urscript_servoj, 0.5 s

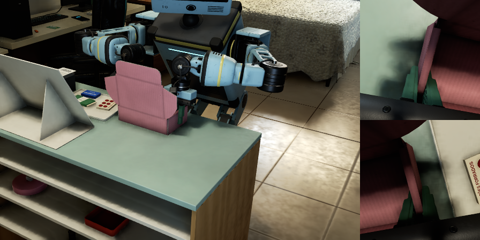R joints 127 22 -85 102 87 -94 80, 510 -55 29, 10 0 -100, 0 -100 0, 9. L joints 130 38 -87 110 90 -92 71, 510 155 31, 9 0 -100, 0 -100 0, 9. Torso joints 259. Base. Camera 1739 851 726, -78 -44 -44, -50 86 3
servoj([2.2202, 0.3908, -1.4759, 1.7845, 1.5152, -1.6485, 1.3920]) # right
rq_move(234) # right
servoj([2.2641, 0.6717, -1.5220, 1.9175, 1.5621, -1.6115, 1.2410]) # left
rq_move(235) # left
set_torso([0.259])
set_base([0.000, 0.000, 0.0000])

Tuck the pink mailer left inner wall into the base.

servoj([2.2136, 0.3912, -1.4797, 1.7830, 1.5152, -1.6445, 1.3902]) # right
rq_move(204) # right
servoj([2.2576, 0.6706, -1.5261, 1.9155, 1.5614, -1.6088, 1.2401]) # left
rq_move(205) # left
set_base([0.000, 0.000, 0.0001])
